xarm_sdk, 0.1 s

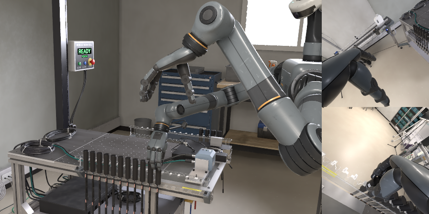R 572 -11 55, 0 0 -100, 13 99 0, 21, tips 16 26 124, 25 63 125, 6 64 124, -13 40 66. L 461 393 414, 0 0 -100, -100 0 0, 96, tips 17 13 122, 29 -106 123, 6 -107 125, -18 -107 121. Base. Camera 299 1212 570, 21 -95 -21, -97 -22 3
right.set_servo_cartesian([572.1, -10.8, 55.0, 180.0, -0.1, 172.5])
right.set_gripper_position(184)
right.move_thumb(16.4, 26.3, 123.7)
right.move_index(25.0, 63.4, 125.0)
right.move_middle(5.6, 63.6, 124.1)
right.move_ring(-13.1, 40.3, 66.4)
left.set_servo_cartesian([460.9, 393.2, 414.4, -180.0, 0.0, -90.0])
left.set_gripper_position(850)
left.move_thumb(16.8, 12.6, 122.0)
left.move_index(29.1, -106.0, 123.5)
left.move_middle(5.6, -106.9, 124.6)
left.move_ring(-18.0, -107.0, 121.0)
base.move(0.0, 0.0, 0.0)

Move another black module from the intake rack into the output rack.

right.set_servo_cartesian([573.8, -3.3, 57.0, 180.1, -0.1, 172.5])
right.set_gripper_position(23)
right.move_thumb(19.8, 54.7, 112.8)
right.move_index(24.0, 48.3, 119.6)
right.move_middle(5.6, 50.9, 118.6)
right.move_ring(-13.1, 40.3, 63.5)
left.set_servo_cartesian([461.7, 393.2, 414.0, -180.0, 0.0, -90.0])
